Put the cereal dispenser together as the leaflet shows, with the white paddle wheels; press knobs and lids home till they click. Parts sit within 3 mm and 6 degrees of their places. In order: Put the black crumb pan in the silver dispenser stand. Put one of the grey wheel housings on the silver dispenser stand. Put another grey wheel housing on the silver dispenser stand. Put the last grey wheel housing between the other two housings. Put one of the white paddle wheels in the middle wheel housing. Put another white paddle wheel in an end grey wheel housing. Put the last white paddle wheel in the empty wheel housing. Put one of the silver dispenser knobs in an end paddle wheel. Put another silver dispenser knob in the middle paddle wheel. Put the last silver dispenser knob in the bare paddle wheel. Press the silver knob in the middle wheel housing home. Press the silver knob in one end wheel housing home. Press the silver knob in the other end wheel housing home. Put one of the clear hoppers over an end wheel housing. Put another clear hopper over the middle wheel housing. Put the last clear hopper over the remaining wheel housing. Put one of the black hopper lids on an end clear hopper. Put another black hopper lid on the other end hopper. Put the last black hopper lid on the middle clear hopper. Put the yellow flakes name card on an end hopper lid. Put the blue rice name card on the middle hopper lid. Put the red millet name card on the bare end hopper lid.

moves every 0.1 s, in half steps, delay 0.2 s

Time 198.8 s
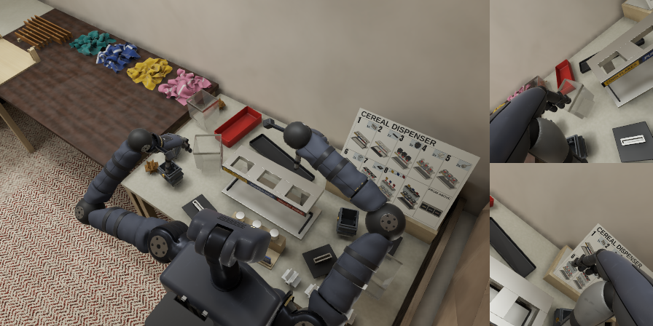C551 R537736446500600500557500582096t515488623i521606624m504606625r487607622l472604602e576711368 L429758464500600500443500418096t515512623i521394624m504394625r487393622l472396602e360762417

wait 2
R496502500502500504500
R490506503502498508500
R482510504502498513500e502502499
R474512506502498519500e504502498
R465514506502496523500e505504497
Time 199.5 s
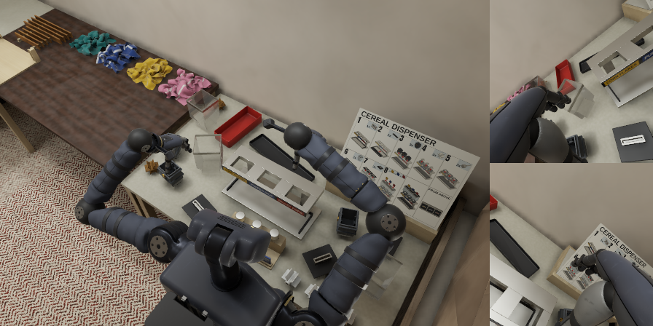C551 R534737447493600501556503583096t515488623i521606624m504606625r487607622l472604602e576712368 L429758464500600500443500418096t515512623i521394624m504394625r487393622l472396602e360762417

R461518506501496530500e508508498
R453518505502498537500e510510497
R444516505501500544500e510512497
R437512504500500549500e510512497
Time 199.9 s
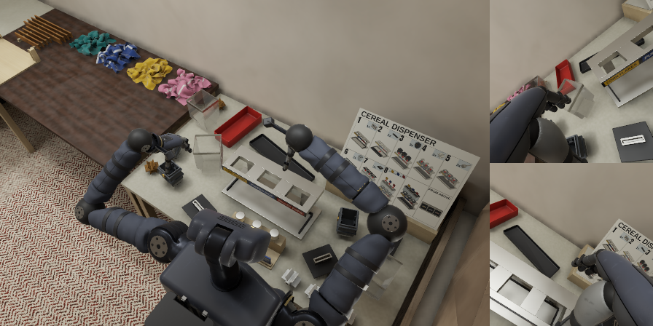C551 R525740448473596502553513584096t515488623i521606624m504606625r487607622l472604602e578713368 L429758464500600500443500418096t515512623i521394624m504394625r487393622l472396602e360762417

R432506502499502554500e512514497
R430498498499506561500e515516495
R430490498495508567500e517518494
R433480499490510571500e515518495
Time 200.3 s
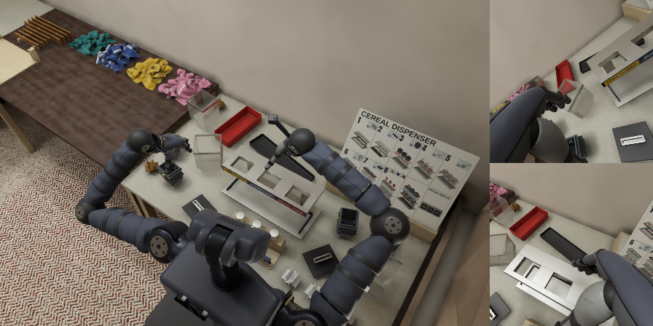C551 R509741448438578502545533583096t515488623i521606624m504606625r487607622l472604602e580716367 L429758464500600500443500418096t515512623i521394624m504394625r487393622l472396602e360762417

R437470499487514578500e515520495
R445458502482518582500e519524493
R458450505478522587500e519524493
R472442511473526591500e518522491
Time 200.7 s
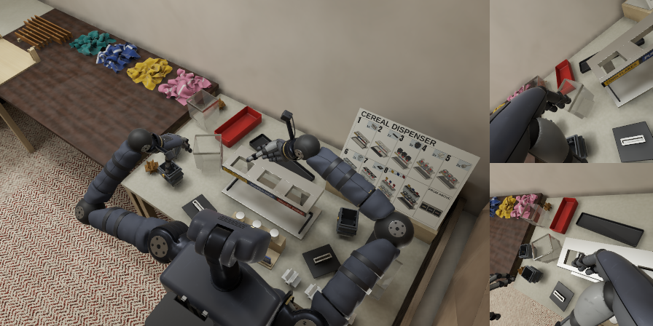C551 R494733448406533505526562574096t515488623i521606624m504606625r487607622l472604602e583720366 L429758464500600500443500418096t515512623i521394624m504394625r487393622l472396602e360762417

R493438521468528594500e518524491
R515438531464532595500e518526491
R537446540461534597500e519526489
R554452543455536600500
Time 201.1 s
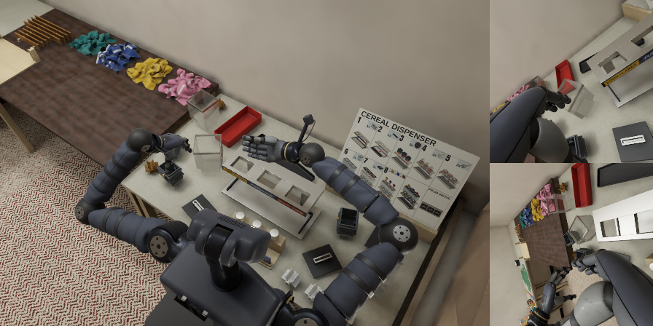C551 R493716455412463530483583552096t515488623i521606624m504606625r487607622l472604602e587725365 L429758464500600500443500418096t515512623i521394624m504394625r487393622l472396602e360762417

R555454544447534601500
R540454536440528600500
R520460528436522596500
R513474522435520594500
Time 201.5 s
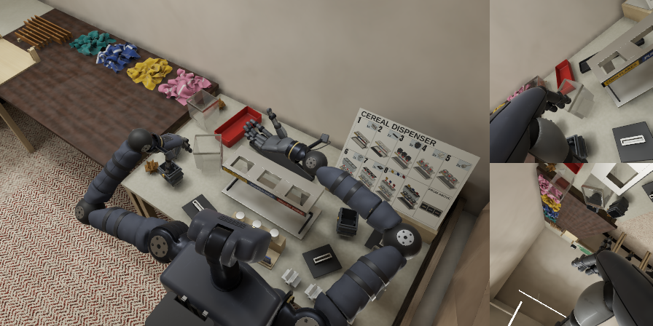C551 R504706464457436564439572532096t515488623i521606624m504606625r487607622l472604602e588726363 L429758464500600500443500418096t515512623i521394624m504394625r487393622l472396602e360762417

R514494520434520592500
R517512516433522591500
R519526511434526588500
R516540501437530584500e477460498
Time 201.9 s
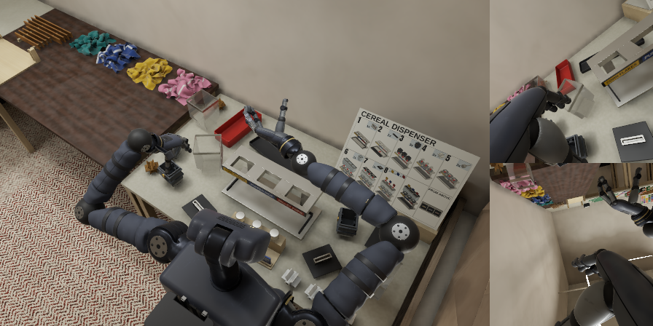C551 R509705470507464593406529519096t515488623i521606624m504606625r487607622l472604602e584716363 L429758464500600500443500418096t515512623i521394624m504394625r487393622l472396602e360762417

R514550493439534581500e476460496
R521552488444540581500e476462496
R537546489449550583500e480474501
R556532493456560584500e487488504
